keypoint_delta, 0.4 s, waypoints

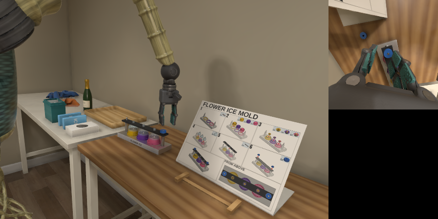R 31 293 949, 0 100 0, -96 0 -27, 42. Base. Camera 451, 1 25 97, 100 -6 0

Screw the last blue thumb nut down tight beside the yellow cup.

R536509509482501527515500472
